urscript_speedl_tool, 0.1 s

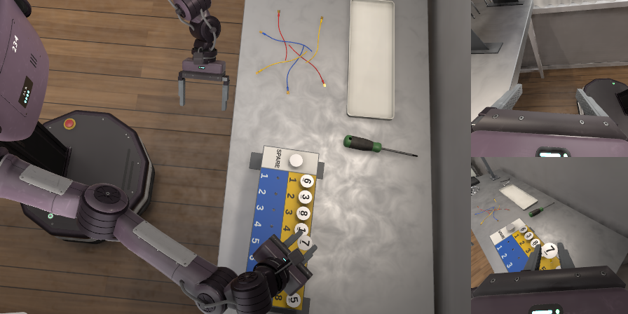R 145 1061 131, 57 63 53, 68 0 -73, 32. L -94 1270 547, -5 65 -76, -98 13 17, 110. Camera 1277, 0 96 29, 100 0 0

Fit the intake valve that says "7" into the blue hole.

speedl(in_tool([0.032, -0.008, -0.078, -0.21, -0.02, 0.15]), a=5) # right
rq_move(255) # right
speedl(in_tool([0.000, 0.000, 0.000, 0.00, 0.00, 0.00]), a=5) # left
rq_move(0) # left
